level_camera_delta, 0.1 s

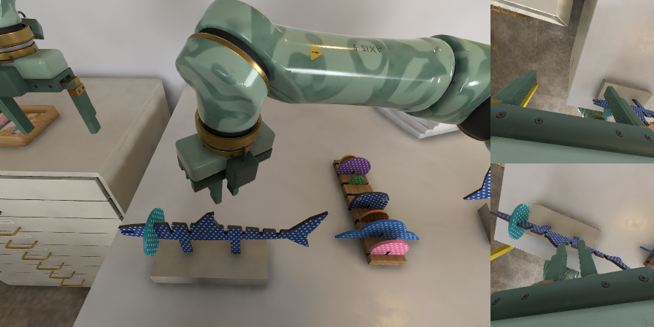R -32 281 235, -10 98 15, 83 0 55, 19. L -328 235 345, 0 100 0, 100 0 0, 110. Base. Head 0 43. Camera 484, 0 69 73, 100 0 0

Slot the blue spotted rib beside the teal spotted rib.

R555497508499471499500 L500500500500500500500 B500500500
